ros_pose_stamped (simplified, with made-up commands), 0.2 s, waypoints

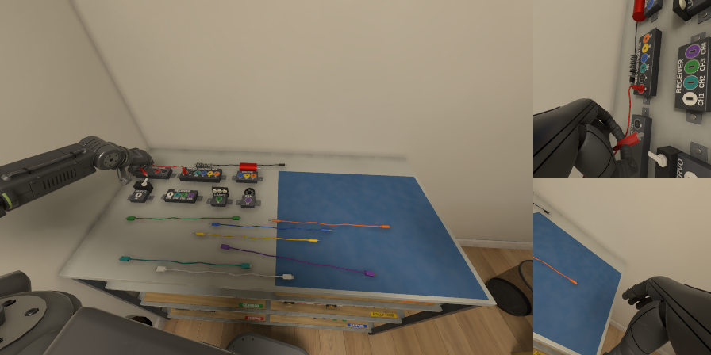R 344 -418 312, 1 0 -100, 100 1 1, 81, tips 13 -10 103, 18 89 104, 3 90 105, -11 90 102, -24 88 86. L 511 563 124, 8 46 -88, -94 33 9, 1, tips 16 -29 90, 16 -46 91, 5 -38 53, -9 -37 47, -18 -35 43. Base. Head 14 47. Camera 129 19 622, 66 16 -73, 23 -97 0
right_pose: {position: {x: 0.3436, y: -0.4180, z: 0.3116}, orientation: {x: 0.704, y: 0.710, z: 0.002, w: 0.002}}
right_gripper: {position: 0.0806}
right_thumb: {thumb_x: 0.0125, thumb_y: -0.0104, thumb_z: 0.1033}
right_index: {index_x: 0.0177, index_y: 0.0890, index_z: 0.1043}
right_middle: {middle_x: 0.0033, middle_y: 0.0896, middle_z: 0.1053}
right_ring: {ring_x: -0.0105, ring_y: 0.0899, ring_z: 0.1022}
right_little: {little_x: -0.0237, little_y: 0.0879, little_z: 0.0857}
left_pose: {position: {x: 0.5108, y: 0.5625, z: 0.1235}, orientation: {x: -0.551, y: 0.799, z: 0.173, w: 0.169}}
left_gripper: {position: 0.0008}
left_thumb: {thumb_x: 0.0162, thumb_y: -0.0287, thumb_z: 0.0900}
left_index: {index_x: 0.0155, index_y: -0.0465, index_z: 0.0913}
left_middle: {middle_x: 0.0051, middle_y: -0.0377, middle_z: 0.0527}
left_ring: {ring_x: -0.0088, ring_y: -0.0365, ring_z: 0.0472}
left_little: {little_x: -0.0184, little_y: -0.0355, little_z: 0.0426}
base: {forward: 0.0000, left: 0.0000, turn_left: 0.000}
head: {pan: 0.237, tilt: 0.819}

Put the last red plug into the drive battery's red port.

right_pose: {position: {x: 0.3438, y: -0.4179, z: 0.3114}, orientation: {x: 0.704, y: 0.710, z: 0.001, w: 0.001}}
right_thumb: {thumb_x: 0.0125, thumb_y: -0.0103, thumb_z: 0.1033}
right_index: {index_x: 0.0178, index_y: 0.0890, index_z: 0.1043}
right_ring: {ring_x: -0.0106, ring_y: 0.0899, ring_z: 0.1022}
left_pose: {position: {x: 0.5652, y: 0.5962, z: 0.1110}, orientation: {x: -0.578, y: 0.747, z: 0.216, w: 0.247}}
left_gripper: {position: 0.0006}
left_thumb: {thumb_x: 0.0176, thumb_y: -0.0407, thumb_z: 0.0840}
left_index: {index_x: 0.0185, index_y: -0.0350, index_z: 0.0840}
left_ring: {ring_x: -0.0090, ring_y: -0.0367, ring_z: 0.0471}
left_little: {little_x: -0.0181, little_y: -0.0355, little_z: 0.0425}
base: {forward: 0.0002, left: 0.0000, turn_left: -0.001}
